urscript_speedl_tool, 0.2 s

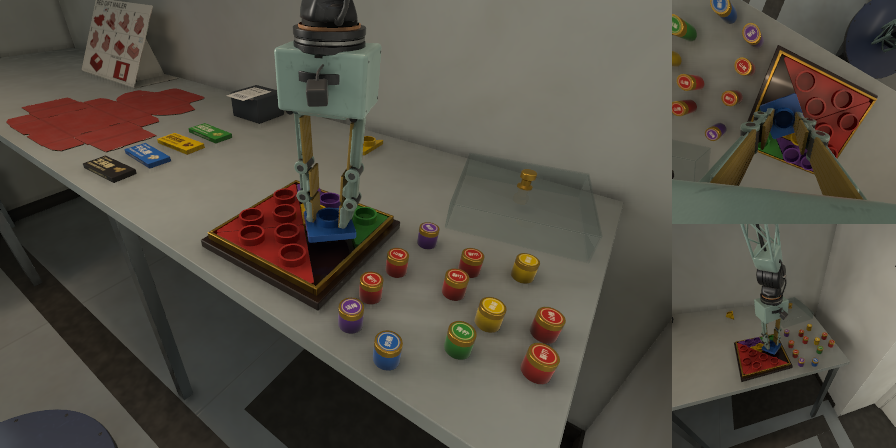R -7 329 519, 0 100 0, -95 0 31, 41. Base. Camera 1236, 1 57 82, 100 -1 0

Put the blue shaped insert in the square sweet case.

speedl(in_tool([0.001, 0.000, 0.026, 0.00, 0.00, 0.00]), a=5)
rq_move(202)
set_base([0.000, 0.000, 0.00])
